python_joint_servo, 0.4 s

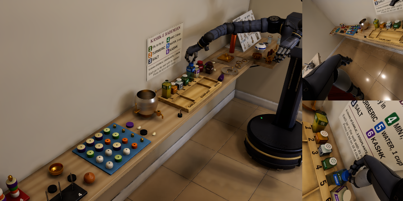R joints 73 60 -67 68 -138 84 -123, 597 -584 182, -15 -11 -98, 58 -81 0, 7, tips 14 35 125, 23 56 124, 6 58 125, -10 40 66, -22 39 60. L joints 86 18 -54 99 60 -102 45, 542 18 368, 0 0 -100, -93 37 0, 96, tips 15 12 123, 21 -106 124, 4 -106 125, -13 -107 122, -28 -104 102. Torso joints 675. Base. Camera 2463 507 1192, -67 -52 -53, -62 78 1
right.servo_j([1.277, 1.044, -1.162, 1.185, -2.407, 1.468, -2.144])
right.gripper.move(0.007)
right.move_thumb(0.014, 0.035, 0.125)
right.move_index(0.023, 0.056, 0.124)
right.move_middle(0.006, 0.058, 0.125)
right.move_ring(-0.010, 0.040, 0.066)
right.move_little(-0.022, 0.039, 0.060)
left.servo_j([1.497, 0.319, -0.939, 1.723, 1.047, -1.772, 0.785])
left.gripper.move(0.096)
left.move_thumb(0.015, 0.012, 0.123)
left.move_index(0.021, -0.106, 0.124)
left.move_middle(0.004, -0.106, 0.125)
left.move_ring(-0.013, -0.107, 0.122)
left.move_little(-0.028, -0.104, 0.102)
torso.move(0.675)
base.move(0.000, 0.000, 0.000)

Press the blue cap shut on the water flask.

right.servo_j([1.283, 1.045, -1.165, 1.187, -2.403, 1.474, -2.147])
right.move_thumb(0.015, 0.036, 0.124)
right.move_index(0.024, 0.058, 0.126)
right.move_little(-0.021, 0.039, 0.060)
left.servo_j([1.500, 0.319, -0.937, 1.723, 1.048, -1.774, 0.785])
